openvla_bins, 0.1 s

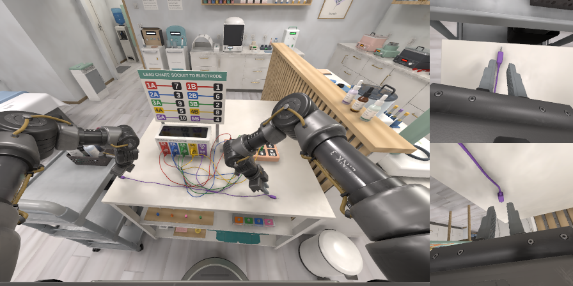R 240 216 670, 60 66 46, 24 -69 69, 21. L -476 147 732, -53 50 68, 24 -69 69, 21. Base. Head 0 45. Camera 691, 0 -71 -71

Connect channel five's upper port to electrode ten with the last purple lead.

133 133 132 128 133 133 49 126 132 134 128 125 126 49 128 128 128 128 128
